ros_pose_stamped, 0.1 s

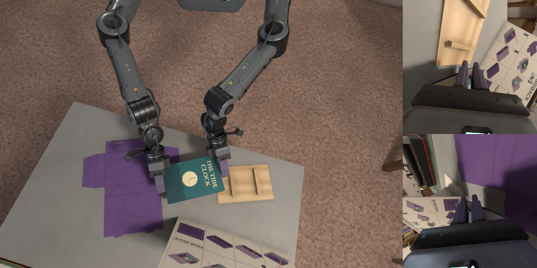R 830 -164 80, 73 14 -67, -65 -19 -74, 13. L 769 64 79, 70 26 -67, 65 17 74, 13. Base. Camera 948 -66 890, -37 5 -93, -1 100 6
right_pose: {position: {x: 0.8302, y: -0.1641, z: 0.0797}, orientation: {x: -0.722, y: 0.561, z: -0.268, w: 0.304}}
right_gripper: {position: 0.0127}
left_pose: {position: {x: 0.7690, y: 0.0637, z: 0.0792}, orientation: {x: 0.546, y: 0.733, z: 0.341, w: 0.221}}
left_gripper: {position: 0.0127}
base: {forward: 0.0000, left: 0.0000, turn_left: 0.000}

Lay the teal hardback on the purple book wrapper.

right_pose: {position: {x: 0.8279, y: -0.1539, z: 0.0815}, orientation: {x: -0.722, y: 0.561, z: -0.263, w: 0.308}}
right_gripper: {position: 0.0124}
left_pose: {position: {x: 0.7686, y: 0.0539, z: 0.0813}, orientation: {x: 0.543, y: 0.735, z: 0.337, w: 0.226}}
left_gripper: {position: 0.0124}
base: {forward: -0.0008, left: -0.0040, turn_left: -0.003}
